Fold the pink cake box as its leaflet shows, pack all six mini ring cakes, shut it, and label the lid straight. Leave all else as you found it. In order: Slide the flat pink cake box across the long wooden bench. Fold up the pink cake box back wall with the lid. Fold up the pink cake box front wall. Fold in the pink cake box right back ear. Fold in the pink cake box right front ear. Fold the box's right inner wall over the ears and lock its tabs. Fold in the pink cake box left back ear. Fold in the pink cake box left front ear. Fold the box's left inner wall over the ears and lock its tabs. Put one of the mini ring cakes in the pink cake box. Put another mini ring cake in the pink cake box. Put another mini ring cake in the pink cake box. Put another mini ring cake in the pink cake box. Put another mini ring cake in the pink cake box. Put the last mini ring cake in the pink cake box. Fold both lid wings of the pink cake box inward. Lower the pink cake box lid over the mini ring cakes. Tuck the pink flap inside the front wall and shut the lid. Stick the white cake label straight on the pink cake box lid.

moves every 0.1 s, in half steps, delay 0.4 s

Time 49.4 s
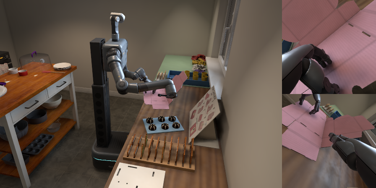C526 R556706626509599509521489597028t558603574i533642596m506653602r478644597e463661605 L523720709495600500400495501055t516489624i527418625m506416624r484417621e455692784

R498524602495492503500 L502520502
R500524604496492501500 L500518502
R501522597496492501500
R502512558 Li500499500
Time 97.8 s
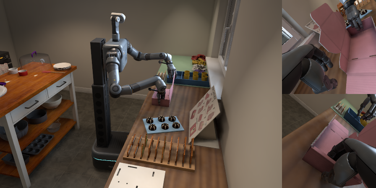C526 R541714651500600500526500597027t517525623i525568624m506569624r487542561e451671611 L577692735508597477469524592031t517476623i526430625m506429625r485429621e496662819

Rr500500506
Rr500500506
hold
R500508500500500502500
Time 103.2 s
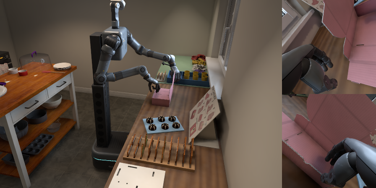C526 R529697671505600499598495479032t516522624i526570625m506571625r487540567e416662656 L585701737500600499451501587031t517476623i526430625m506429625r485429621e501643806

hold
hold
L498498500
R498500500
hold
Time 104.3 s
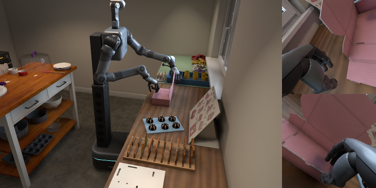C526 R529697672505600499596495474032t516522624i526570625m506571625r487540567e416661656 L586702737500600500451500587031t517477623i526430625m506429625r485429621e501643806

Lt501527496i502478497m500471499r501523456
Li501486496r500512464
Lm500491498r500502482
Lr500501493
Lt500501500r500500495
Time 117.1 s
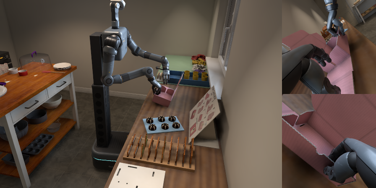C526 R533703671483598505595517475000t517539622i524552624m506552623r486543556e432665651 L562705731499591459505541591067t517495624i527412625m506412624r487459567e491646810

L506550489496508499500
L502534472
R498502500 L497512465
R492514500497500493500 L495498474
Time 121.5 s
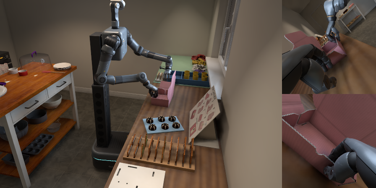C526 R530713672505600499597495475000t517539622i524552624m506551623r486543556e418662651 L565706740498591459525541588031t517476623i526429624m506429624r487460566e497644808

L490482424496506501500
L487484428496504501500
L484486431494500501500
L481492437494500499500
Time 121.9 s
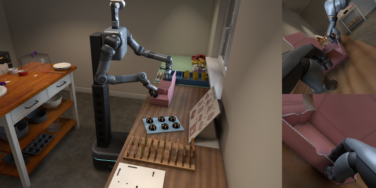C526 R530713672505600499597495475000t517539622i524552624m506551623r486543556e418661651 L564704732498590457526542587036t517479624i526427625m506427625r487460567e499644806

L480496440496500499500
L481502447m500499499
L482508449502500500500
L485514456504500499500
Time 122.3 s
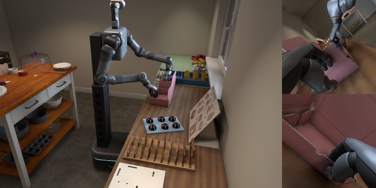C526 R530713672505600499597495475000t517539622i524552624m506551623r486543556e418661651 L561701716497588453528546585036t517479624i526427625m506427625r487460567e499647801

L488524463508500500500i500496501e510500482
L492530470515502499500i501492502m500500501
L494534478521502498500i501492502
L498528489519502498500i501494501
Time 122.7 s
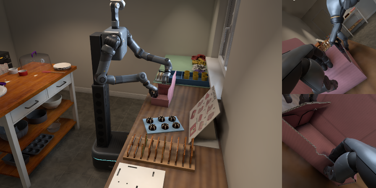C526 R530713672505600499597495475000t517539622i524552624m506551623r486543556e418661651 L557702706497589454527545585033t517480624i525433623m506427624r487460567e499649796

L500514498511500498500
Li500501499
Li500503499
Lm500501500
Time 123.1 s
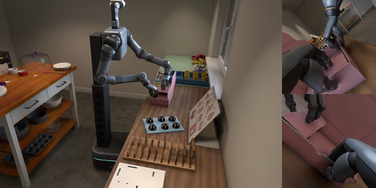C526 R530713672505600499597495475000t517539622i524552624m506551623r486543556e418661651 L556708701496594465529534589038t517480624i526425625m506426625r487460567e503648793

L502504498508502500500t500495500i500505500m500501500
L503510497522502501500
L505514495531502501500t500495500i500504500
L505516497533502497500t500494498m500503499
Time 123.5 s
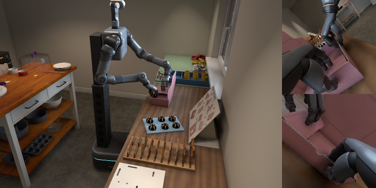C526 R530713672505600499597495475000t517539622i524552624m506551623r486543556e418661651 L556709701497594466529533590037t517480624i526426624m506426625r487460567e503648793

L502516498530500494500m500504499r500500498
L502516498526500493500t500496499i500502499
L502514500520500494500t500498500r500500498
L502512502511500496500i500502500
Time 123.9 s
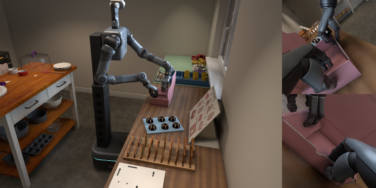C526 R530713672505600499597495475000t517539622i524552624m506551623r486543556e418661651 L556711701497599485531515594030t517475624i526429625m506427625r487460567e508645790

L501508504506500499500r500500499
L503506505504500499500t500498500i500503500m500502500
L503506505t500497500
Lm500502500
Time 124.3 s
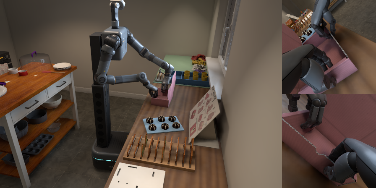C526 R530713672505600499597495475000t517539622i524552624m506551623r486543556e418661651 L556713702500600499531500595026t517472623i526431624m506430624r487460565e510643787

Lt500497500m500502500
Li500503500m500502500
Lt500497499i500504500m500503500
Lt501495499i500505500m500504500r500500499
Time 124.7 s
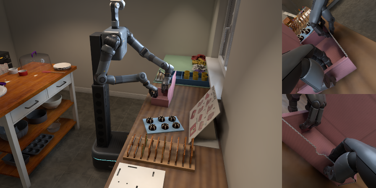C526 R530713672505600499597495475000t517539622i524552624m506551623r486543556e418661651 L557713702501600501531499595023t517470623i525432624m506431624r487460564e510643787

Lt501494498i500505499m500504499
Lt501493498i500505499m500505499
Rt505532483i498478488m500485491 Lt501492498i500506499
Lt501491498m500505499r500499499
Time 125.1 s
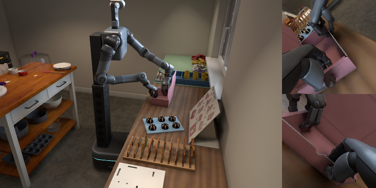C526 R530713672505600499597495475000t517539622i524552624m506551623r486543556e418661651 L557713702501600501531498595020t517469623i525433625m506432624r487460564e510643787

Lt501490497i500506498m500505498
Lt501489497i499507498m500506498
Lt501488497i499508498m500507498r500500499
Lt501487496
Lt502486496i499509498m500508498
Lt502484495i499510497m500508497r500500499
hold
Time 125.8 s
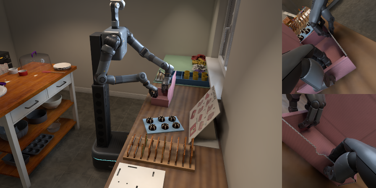C526 R529713672505600499597495475000t517539622i524552624m506551623r486543556e418661651 L557714702501600501531499595016t517467623i525435625m506435624r487459562e510643787

Lt502482494i499510497m500509496
hold
Lt502480493i499511497m500510496r500500499
hold
Lt503478492i499512496m500511496
hold
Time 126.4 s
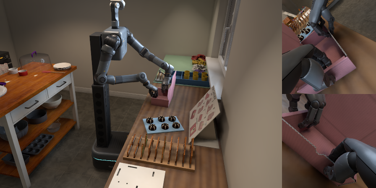C526 R529713672505600499597495475000t517539622i524552624m506551623r486543556e418661651 L557714702501600501531499595016t517467623i525435624m506435624r487459561e510643787

Lt503477491i499513496m500512495
Lt503476490r500499499
Lt504475490
Lt504474489i499514495m500513494
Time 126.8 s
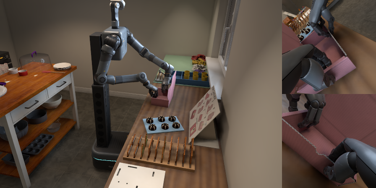C526 R529713672505600499597495475000t517539622i524552624m506551623r486543556e418661651 L557714702501600501531499595015t517467623i525436624m506435624r487458559e510643787

hold
L502502500493500503500t504472488i499515495m500514494r500500499
L501502504480500508500
L503502507471500512500t504471487i499516494m500515493
L503502507467500511500
L503500505465500511500t505472487i499517494m500516493r500500499
L503500503465500511500t505473487i499517493m500516492
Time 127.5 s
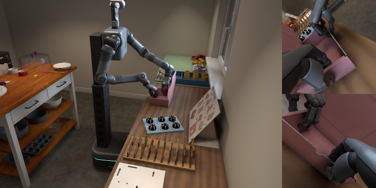C526 R529713672505600499597495475000t517539622i524552624m506551623r486543556e418661651 L557714703499600497531503595014t517466622i525436624m506436624r487458559e510643788

L502500500474500509500
L500498498487500505500t505471486i499515494m500514493r500500499
hold
Lt505470485i499517493m500515492
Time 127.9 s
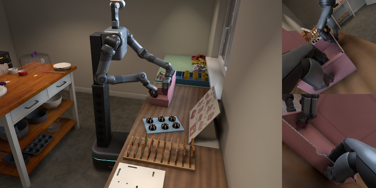C526 R529713672505600499597495475000t517539622i524552624m506551623r486543556e418661651 L557714704491595470530532590004t517461621i525441623m506440623r487458558e506647788

hold
Lt506470484m500517491r500500499
hold
L499498494506500499500t505476489i499514494m500514493r500499499
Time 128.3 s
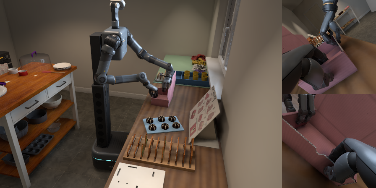C526 R529713672505600499597495475000t517539622i524552624m506551623r486543556e418661651 L557714704489593465529537588004t516460621i525440624m506440623r487458558e505647788

L499500494520500494500t504483493i499511496m500510495r500499499
L497500493529500490500t503488496i499508497m500508496
L497502495533500491500t502491498i500506498m500506497e516484510
L499504496533500491500t502493498m500505497
L498506498533500489500t502494498i500504499m500504498
L500508500526500491500t502495499i500503499m500503499
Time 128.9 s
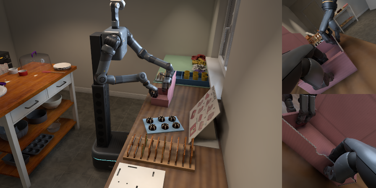C526 R529713672505600499597495475000t517539622i524552624m506551623r486543556e418661651 L557714704492596473530528591004t517460621i525440624m506440624r486457556e506646789

Lt501496499
Lt501496499m500502499
Lt501496499i500502500
Lt501497499
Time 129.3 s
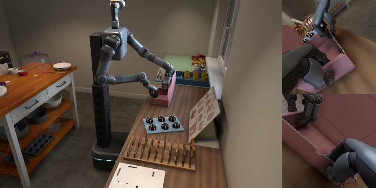C526 R529713672505600499597495475000t517539622i524552624m506551623r486543556e418662651 L557714704499600496531504595005t517462622i525440624m506440623r486457556e510643788

Lm500502500
R498504500 L502502502
R500500498 L500498500502498500500
R503498495500490502500 L491498504502490498500i500504499m500503499
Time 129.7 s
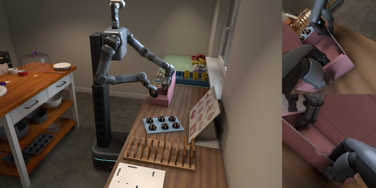C526 R529713672505600499597495475000t517539622i524552624m506551623r486543556e418662651 L557714704500600499531501595006t517462622i525440624m506439623r486457556e510643788

R505498489500478502500 L477500509500478498500
R502498490500482502500 L479498510500482500500
R499498496 Li500503499
L500500500500498500500t500496499
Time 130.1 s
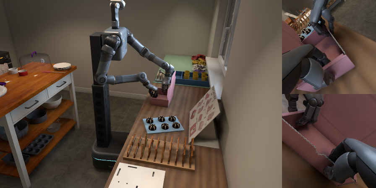C526 R530713672504600499597496478000t517539622i524552624m506551623r486543556e418661650 L557714704500600500528500596007t517463622i525440624m506439623r486457556e510643790

L502502500
Rt504528487i498481490m500487493 Lt500497499
Rt502512495i499492496m500495497 Lt500499500i500501500m500501500
Rt500499500i500501500m500501500 Lt500501500i500499500m500499500
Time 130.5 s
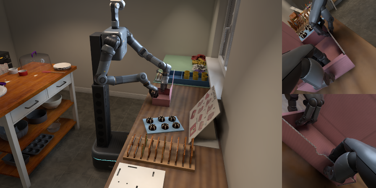C526 R530713671503600499599497486000t517539622i524552624m506551623r486543556e419661646 L554714705500600500520500598007t517463622i525440624m506440623r486457556e506644794

Ri500501500 Lt500501500
Rt500499500i500502500m500502500 Lt500502500i500498500m500498500
Rt500498500i500502500m500502500 Lt500503500i500498500m500498500
Rt500496500i500505500m500505500 Li500498500m500498500
